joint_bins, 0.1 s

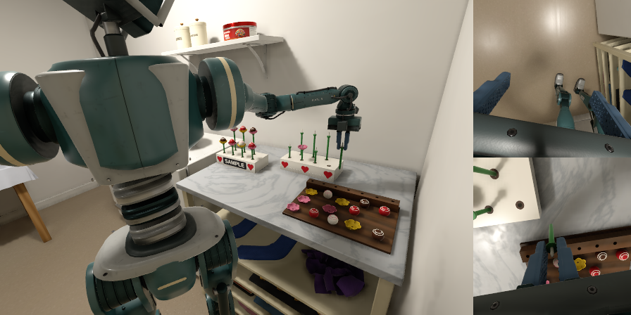R joints 68 43 96 78 -72 -95 -63, 108 -726 179, -1 -2 -100, -84 -54 2, 14. L joints 82 58 -74 97 -93 100 -142, 473 317 269, 0 0 -100, 0 -100 0, 110. Torso joints 489. Base. Camera -513 -33 508, 87 -32 -38, -38 -92 -8

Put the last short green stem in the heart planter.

130 126 126 121 128 130 143 19 128 128 128 128 128 128 128 255 128 128 128 128
